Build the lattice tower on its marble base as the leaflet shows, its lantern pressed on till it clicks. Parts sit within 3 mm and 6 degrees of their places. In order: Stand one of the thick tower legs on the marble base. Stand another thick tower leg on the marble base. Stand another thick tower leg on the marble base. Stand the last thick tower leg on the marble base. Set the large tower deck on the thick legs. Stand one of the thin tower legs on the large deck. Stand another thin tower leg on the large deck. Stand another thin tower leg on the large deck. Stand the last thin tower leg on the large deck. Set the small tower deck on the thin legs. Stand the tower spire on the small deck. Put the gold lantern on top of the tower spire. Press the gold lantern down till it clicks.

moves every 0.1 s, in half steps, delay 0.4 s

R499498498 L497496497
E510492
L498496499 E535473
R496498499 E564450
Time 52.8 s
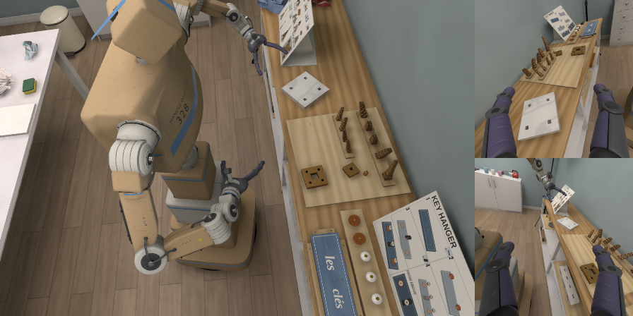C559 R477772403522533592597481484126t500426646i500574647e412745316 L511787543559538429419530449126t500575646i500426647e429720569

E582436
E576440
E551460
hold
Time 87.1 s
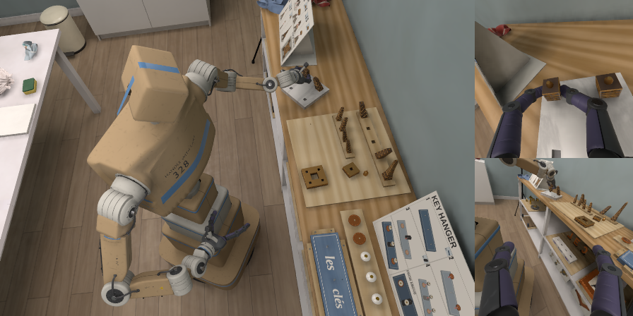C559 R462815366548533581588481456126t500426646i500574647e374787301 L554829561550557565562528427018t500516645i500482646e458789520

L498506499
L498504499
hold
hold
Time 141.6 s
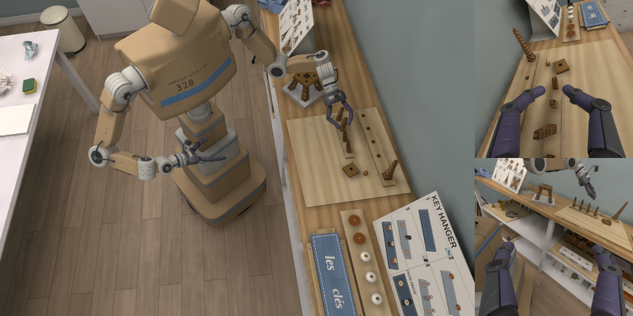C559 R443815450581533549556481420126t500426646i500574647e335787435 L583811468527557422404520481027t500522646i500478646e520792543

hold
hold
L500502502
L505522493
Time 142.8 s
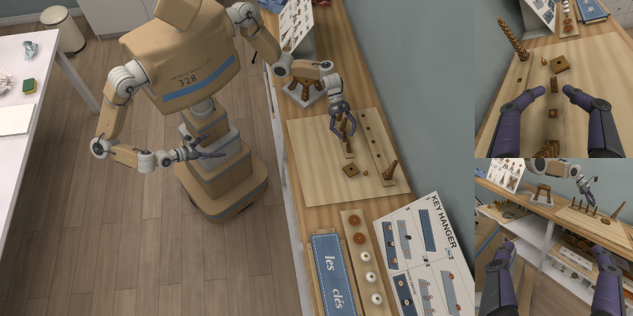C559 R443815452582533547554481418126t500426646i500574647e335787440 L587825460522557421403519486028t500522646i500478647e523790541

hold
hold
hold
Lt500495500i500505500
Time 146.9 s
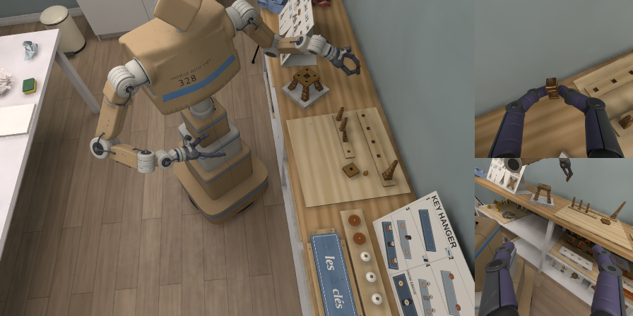C559 R443815453582533547554481418126t500426646i500574647e335787439 L607795538583556498484520403010t500513645i500486646e517791584

L509486551502476500500
L504490526
hold
hold
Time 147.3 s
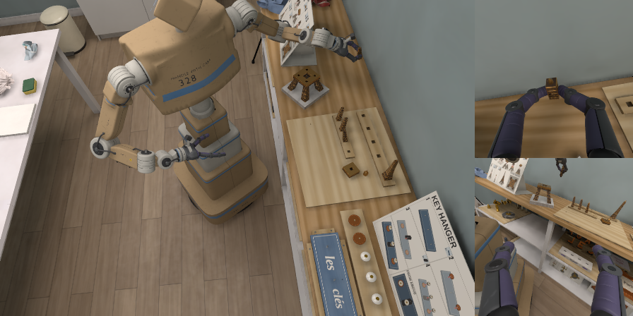C559 R443815453582533547554481418126t500426646i500574647e335787439 L610791556580557519510519402010t500513645i500486646e522783592

hold
hold
hold
L498496498
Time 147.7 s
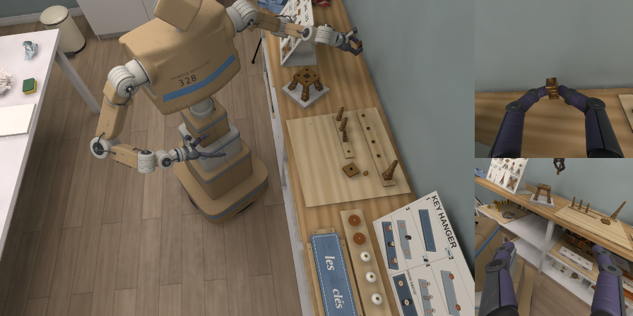C559 R443815453582533547554481418126t500426646i500574647e335787439 L612790561578557526518520404010t500513645i500486646e524781593

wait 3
B501498501
B504493507
B510484515
B515475522
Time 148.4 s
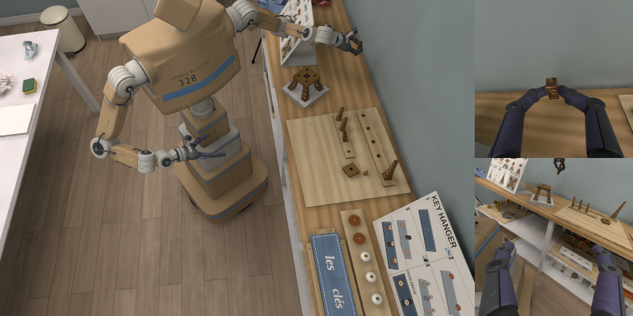C559 R443815453582533547554481418126t500426646i500574647e335787439 L612790560578556526517520404010t500513645i500486646e524780593

B520467529
B525459536
B529454541
B532449546
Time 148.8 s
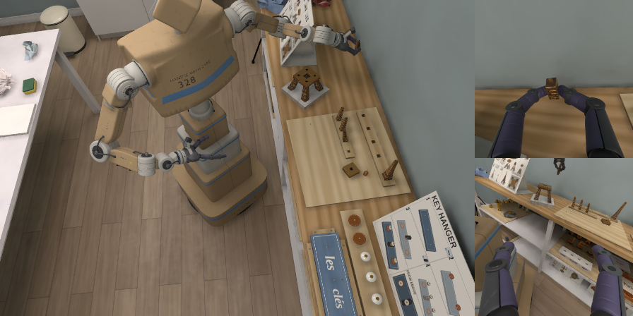C559 R443815447580533550557481420126t500426646i500574647e335787430 L607790561577557529521520404010t500513645i500486646e519780591

B535445550
B537442553
B539440555
B538441554
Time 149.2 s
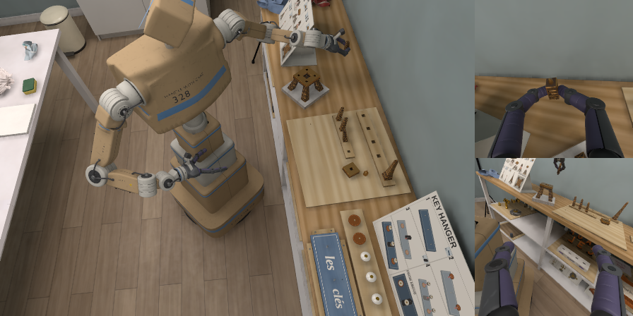C559 R444815429574533559566481428126t500426646i500574647e339787399 L593790562573556538532520407010t500513645i500486646e502780580

B538442553
L498498502 B536444551
B532449546
B529453542
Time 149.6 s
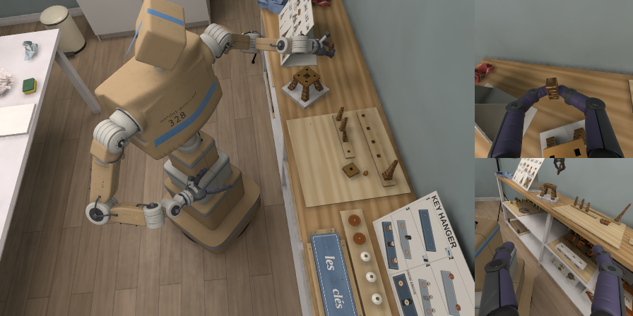C559 R448815406564533570577481439126t500426646i500574647e350787360 L575790560567557549546520414010t500513645i500486646e482780564

B525460536
B520468529
B515476522
B510484514
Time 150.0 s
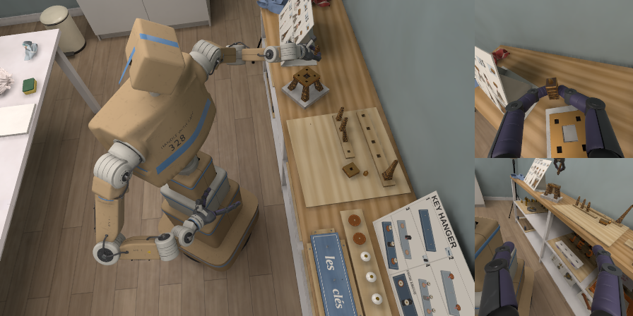C559 R455815386553533578585481450126t500426646i500574647e364787327 L559790556559556558558520421010t500513645i500486646e466780548

B504492507
hold
hold
hold
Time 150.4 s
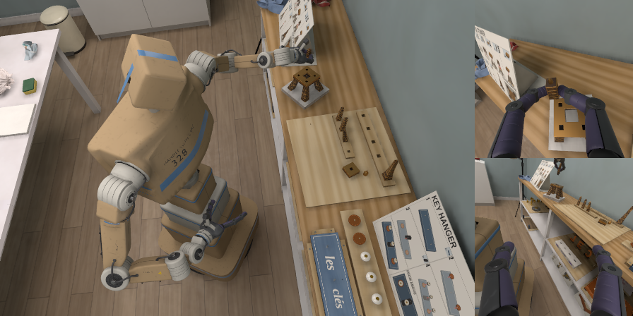C559 R460815376548533582588481456126t500426646i500574647e372787311 L552790554555556562563520425010t500513645i500486646e459781539

hold
hold
hold
hold
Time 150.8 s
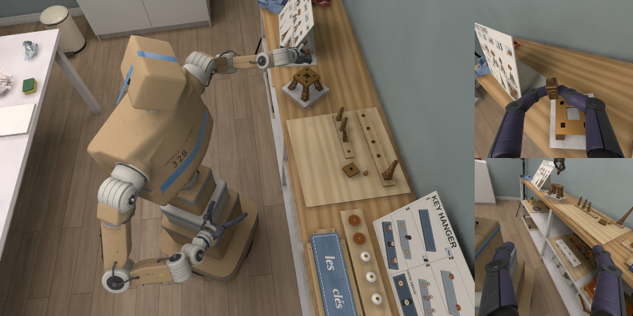C559 R460815376547533582588481457126t500426646i500574647e373787310 L551790554555557562564520425010t500513645i500486646e459780538

L503516499
L507538499501502503500
L504552500
L500552500
L498546499
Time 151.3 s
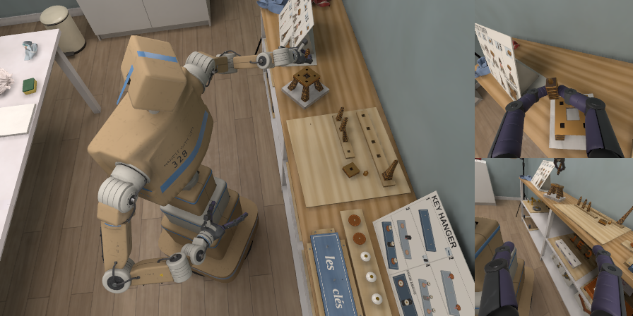C559 R460815376547533582588481456126t500426646i500574647e373787311 L552791554555556562564520425010t500513645i500486646e459780539

L496534499
L496518499t500477488i500536477
hold
hold
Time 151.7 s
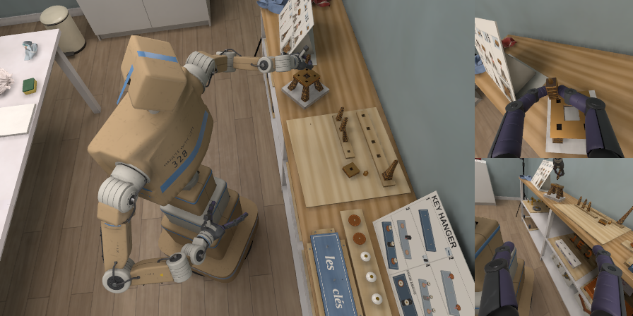C559 R460815376547533582588481456126t500426646i500574647e373787311 L553802554555557562563521425010t500513645i500486646e458778541

hold
hold
hold
L498498499
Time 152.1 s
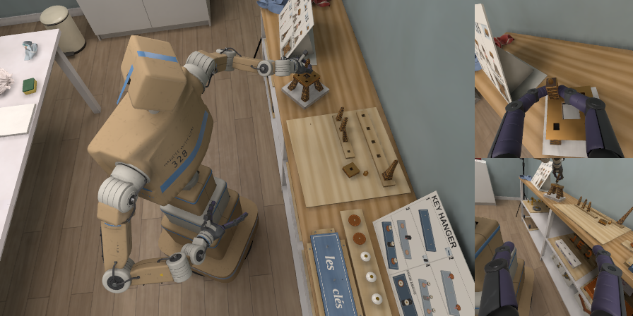C559 R460815376547533582588481456126t500426646i500574647e373787311 L553806554555557561563521425010t500513645i500486646e458778541

L498500499499498497500
L498504499
L498506499
L496508499
L496508499
L498508499
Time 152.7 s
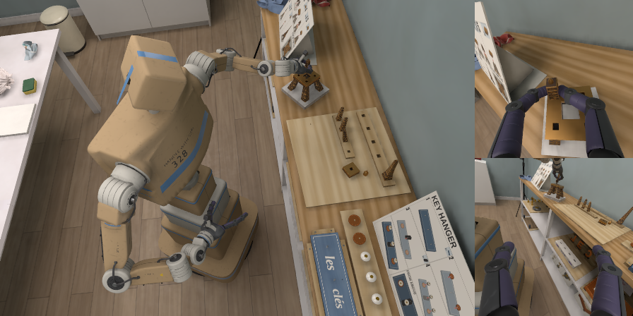C559 R460815376547533582588481456126t500426646i500574647e373787311 L553807554555557562564520425010t500513645i500486646e458777542

L498508499
hold
hold
L498498499
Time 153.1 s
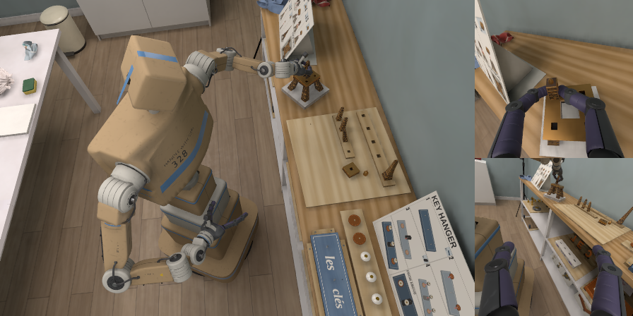C559 R460815376547533582588481456126t500426646i500574647e373787311 L553809554555557562563520425010t500513645i500486646e458777542

hold
hold
hold
hold
hold
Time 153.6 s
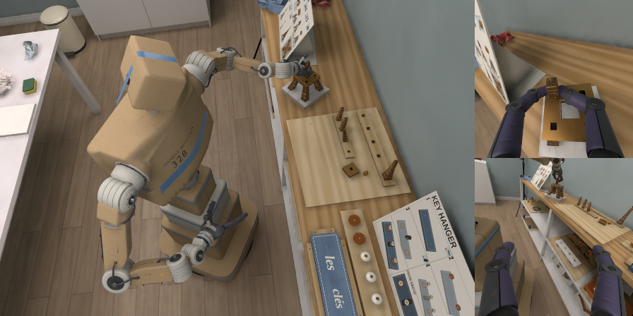C559 R460815376547533582588481456126t500426646i500574647e373787311 L553809554555556562564520425010t500513645i500486646e458777542

Lt500486494i500524489
Lt500497499i500505499
L498496499t500502500i500499500
Lt500504500i500497500
Lt500506500i500495500
Lt500507500i500494500
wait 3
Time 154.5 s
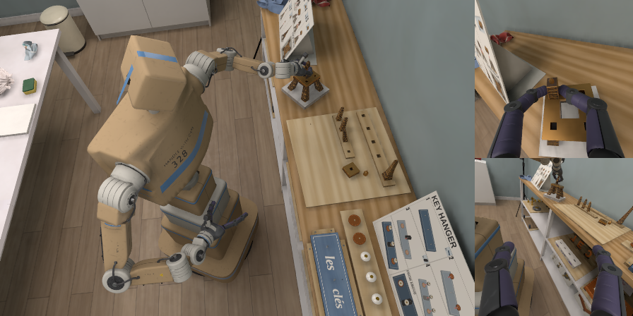C559 R460815376547533582588481456126t500426646i500574647e373787311 L553809554555557562563520425018t500517645i500483646e458777542

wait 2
Lt500500501
L491490494
L481470482
L472448467
L464426455
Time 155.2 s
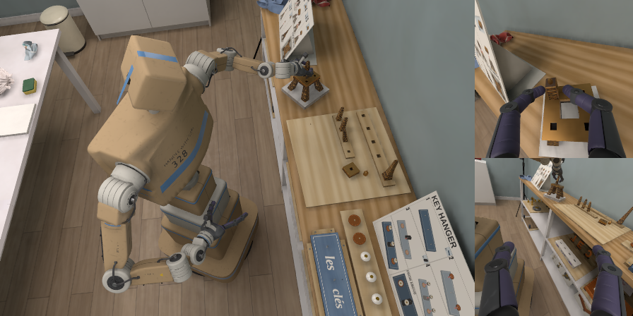C559 R460815376547533582588481456126t500426646i500574647e373787311 L553809554555557562563520425028t500523646i500478646e458777542

L466418452502504501500
L477424454501516503500
L492442460500526504500
L500464463500532504500
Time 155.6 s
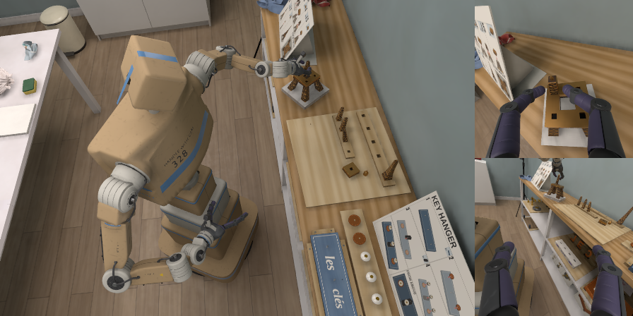C559 R460815376547533582588481457126t500426646i500574647e373787311 L548800548555557561563520425028t500523646i500478646e457775544

L502476462501538503500
L501482460501540503500
L500482461501538503500
L502482462503538503500
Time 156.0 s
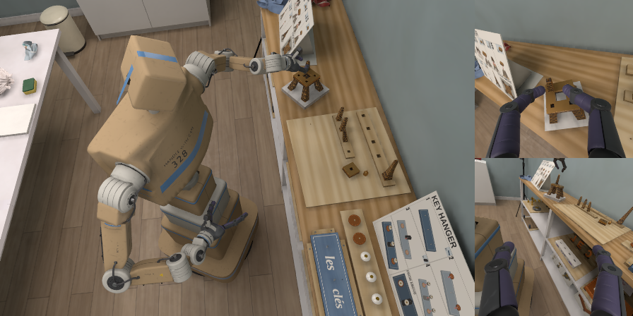C559 R460815376547533582588481456126t500426646i500574647e373787311 L546788539563558551549522416028t500523646i500478646e456782538

L502484462502538505500
L503484460502540505500
L502486462502538505500
L502488468503532503500
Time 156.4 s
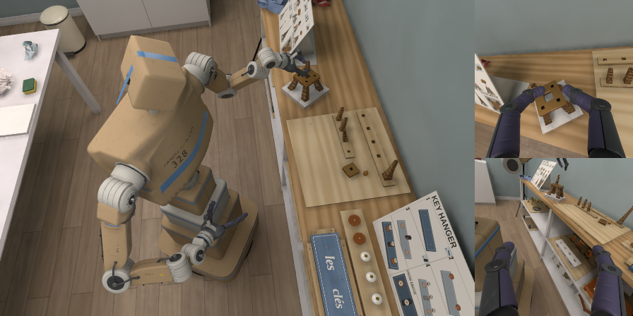C559 R460815376547533582588481456126t500426646i500574647e373787311 L547785530574560532523522405028t500523646i500478646e459799511

L501490477501524503500
L500494489501514503500
L498496499
L497496501500500500500
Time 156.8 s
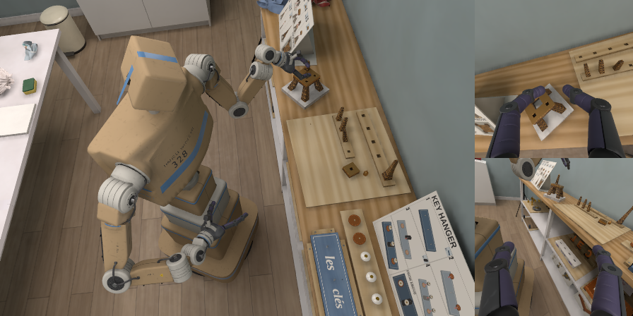C559 R460815376547533582588481456126t500426646i500574647e373787311 L549783521578562512496523403028t500523646i500478646e470799491

hold
B499501499
B495505493
B489512484
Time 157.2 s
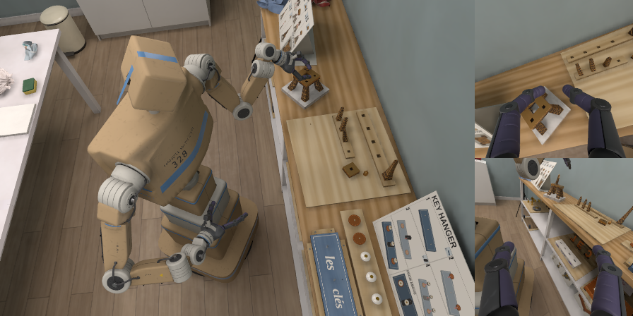C559 R460815376547533582588481456126t500426646i500574647e373787311 L549782519578563507490524403028t500523646i500478646e473798489

B482520475
L496500509 B476526467
B471532459
B466537452
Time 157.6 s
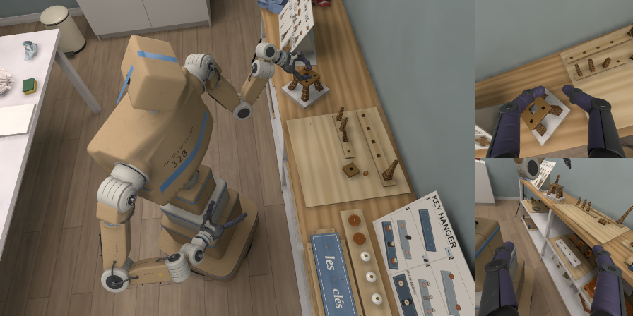C559 R458816377549533581587481454126t500426646i500574647e369787315 L550782518578563505488524404028t500523646i500478646e473798491

B463541447
B461544444
B458547441
B458548441
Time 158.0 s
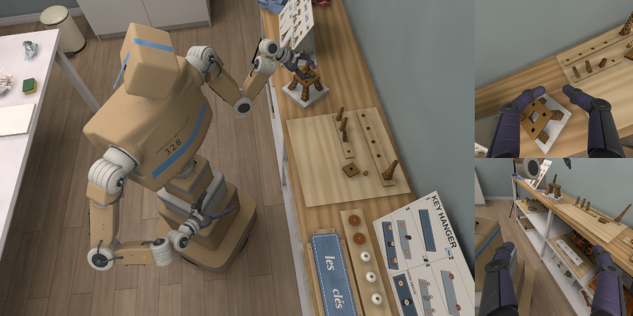C559 R446815389558533574581481445126t500426646i500574647e351787337 L554782519578563496477524406028t500523646i500478646e475798500

B460545444
B462542446
B465540449
B470535457
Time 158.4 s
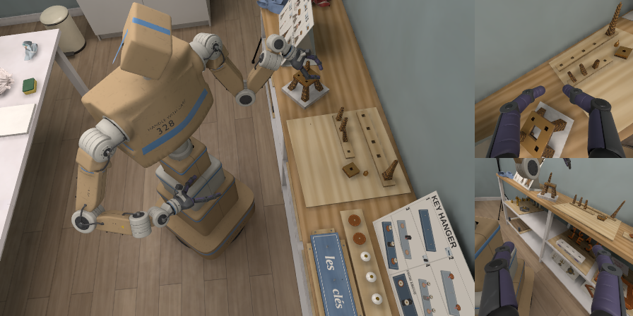C559 R433815408570533563571481432126t500426646i500574647e330787372 L561782518576563483461523411028t500523646i500478646e480798512

B474529464
B480522472
B486515480
B493507490
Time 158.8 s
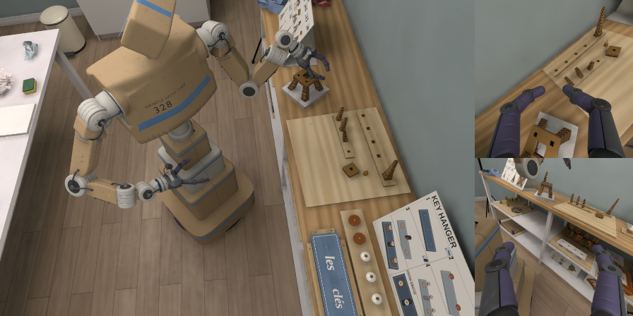C559 R424815426579533552560481422126t500426646i500574647e317787405 L567782516573563472448523418028t500523646i500478646e486798522

hold
hold
hold
hold
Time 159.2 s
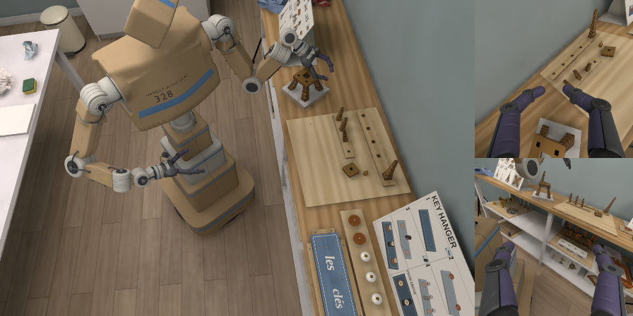C559 R421815434582533547555481419126t500426646i500574647e313787420 L569782515571563468443523421028t500523646i500478646e488798526

hold
hold
hold
L504508487500510500500
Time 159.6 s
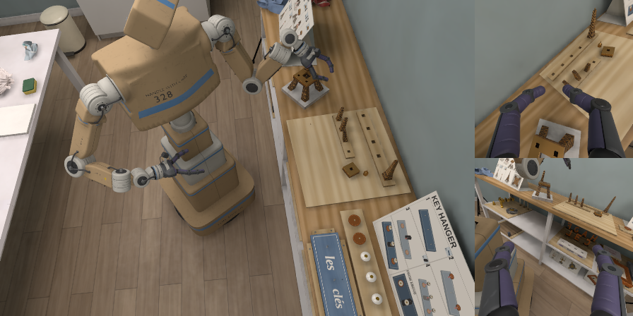C559 R421815434582533547555481419126t500426646i500574647e313787420 L569782514571563468443523421028t500523646i500478646e488798526

L511520474500518502500
L515530460502526502500
L518534455502530502500
L520538451503534504500
